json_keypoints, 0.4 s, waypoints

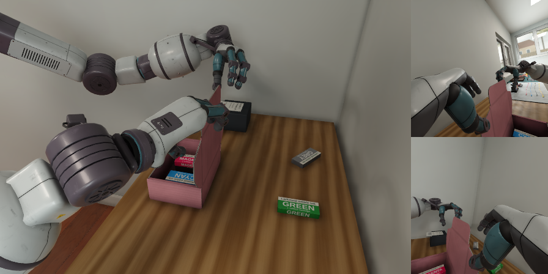R 820 -49 242, 19 70 -69, 71 39 59, 70, tips 21 12 154, 30 103 155, 6 103 155. L 870 235 241, -6 -72 -69, -52 62 -59, 70, tips 21 -13 153, 29 -103 155, 5 -103 154. Base. Camera 889 -540 534, -9 85 -51, 100 9 -1
{"right": {"points": [796.9, -132.7, 325.0, 788.3, -66.7, 215.5, 852.0, -31.7, 268.6], "thumb": [21.2, 12.5, 153.7], "index": [30.1, 102.6, 155.1], "middle": [5.7, 103.2, 154.6]}, "left": {"points": [877.5, 321.9, 324.3, 846.3, 263.2, 214.7, 893.1, 207.8, 268.2], "thumb": [21.4, -12.6, 153.5], "index": [29.3, -102.9, 154.6], "middle": [5.3, -103.3, 154.1]}, "base": [0.0, 0.0, 0.000]}

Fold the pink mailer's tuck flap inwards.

{"right": {"points": [801.3, -108.1, 323.2, 794.2, -43.6, 212.6, 856.2, -6.7, 267.2], "thumb": [21.2, 12.3, 153.7], "index": [30.1, 102.8, 155.1], "middle": [5.8, 103.7, 154.6]}, "left": {"points": [872.2, 296.8, 322.4, 843.3, 238.5, 211.9, 888.3, 182.5, 266.6], "thumb": [21.4, -12.7, 153.5], "index": [29.3, -103.1, 154.6]}}
